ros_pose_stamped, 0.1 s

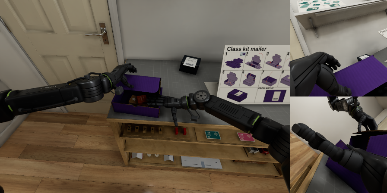R 526 -31 14, 5 47 -88, 5 88 48, 81, tips 102 1 26, 25 125 76, 2 135 78, -15 125 78, -34 108 64. L 560 107 192, 47 -48 -74, -82 6 -57, 57, tips 13 -2 105, 18 -72 105, 3 -72 105, -10 -73 102, -23 -74 92. Base. Head 6 46. Camera 130 9 530, 69 7 -72, 11 -99 0
right_pose: {position: {x: 0.5263, y: -0.0306, z: 0.0138}, orientation: {x: 0.033, y: 0.969, z: 0.246, w: 0.018}}
right_gripper: {position: 0.0806}
right_thumb: {thumb_x: 0.1022, thumb_y: 0.0008, thumb_z: 0.0263}
right_index: {index_x: 0.0252, index_y: 0.1249, index_z: 0.0755}
right_middle: {middle_x: 0.0024, middle_y: 0.1348, middle_z: 0.0777}
right_ring: {ring_x: -0.0152, ring_y: 0.1250, ring_z: 0.0779}
right_little: {little_x: -0.0345, little_y: 0.1084, little_z: 0.0641}
left_pose: {position: {x: 0.5597, y: 0.1067, z: 0.1922}, orientation: {x: -0.583, y: 0.728, z: -0.359, w: 0.038}}
left_gripper: {position: 0.0573}
left_thumb: {thumb_x: 0.0129, thumb_y: -0.0021, thumb_z: 0.1047}
left_index: {index_x: 0.0178, index_y: -0.0721, index_z: 0.1052}
left_middle: {middle_x: 0.0034, middle_y: -0.0718, middle_z: 0.1051}
left_ring: {ring_x: -0.0104, ring_y: -0.0725, ring_z: 0.1023}
left_little: {little_x: -0.0230, little_y: -0.0744, little_z: 0.0919}
base: {forward: 0.0000, left: 0.0000, turn_left: 0.000}
head: {pan: 0.105, tilt: 0.803}

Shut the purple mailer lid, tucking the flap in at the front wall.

right_pose: {position: {x: 0.5262, y: -0.0309, z: 0.0045}, orientation: {x: 0.035, y: 0.970, z: 0.241, w: 0.010}}
right_thumb: {thumb_x: 0.1026, thumb_y: 0.0003, thumb_z: 0.0272}
right_index: {index_x: 0.0232, index_y: 0.1169, index_z: 0.0855}
right_middle: {middle_x: 0.0034, middle_y: 0.1367, middle_z: 0.0737}
right_ring: {ring_x: -0.0152, ring_y: 0.1222, ring_z: 0.0807}
right_little: {little_x: -0.0325, little_y: 0.1004, little_z: 0.0751}
left_pose: {position: {x: 0.5637, y: 0.1073, z: 0.1890}, orientation: {x: -0.583, y: 0.727, z: -0.360, w: 0.041}}
left_gripper: {position: 0.0587}
left_thumb: {thumb_x: 0.0107, thumb_y: -0.0002, thumb_z: 0.1044}
left_index: {index_x: 0.0178, index_y: -0.0714, index_z: 0.1056}
left_middle: {middle_x: 0.0034, middle_y: -0.0719, middle_z: 0.1048}
left_ring: {ring_x: -0.0104, ring_y: -0.0724, ring_z: 0.1023}
left_little: {little_x: -0.0230, little_y: -0.0746, little_z: 0.0919}
base: {forward: 0.0001, left: -0.0001, turn_left: 0.000}
